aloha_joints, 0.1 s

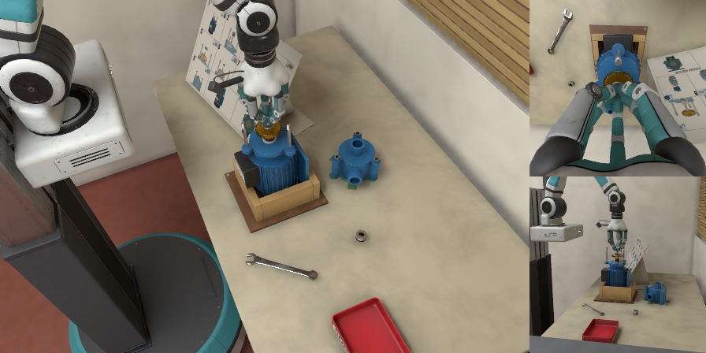R joints 14 13 129 0 39 -51, 448 -94 269, 0 0 -100, 79 61 0, 8, tips 0 -12 147, 12 -3 147, 7 10 147, -7 10 147, -12 -4 147. Torso joints 750. Base. Camera 230 -786 973, 17 60 -78, 93 -37 -8
[0.239, 0.221, 2.245, 0.000, 0.675, -0.892, 0.05, 0.000, -0.012, 0.147, 0.012, -0.003, 0.147, 0.007, 0.010, 0.147, -0.007, 0.010, 0.147, -0.012, -0.004, 0.147, 0.750, 0.000, 0.000, 0.000]

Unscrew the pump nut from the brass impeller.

[0.238, 0.223, 2.243, 0.000, 0.676, -0.428, 0.04, 0.000, -0.011, 0.147, 0.011, -0.003, 0.147, 0.007, 0.009, 0.147, -0.006, 0.009, 0.147, -0.011, -0.003, 0.147, 0.750, 0.000, 0.000, 0.000]
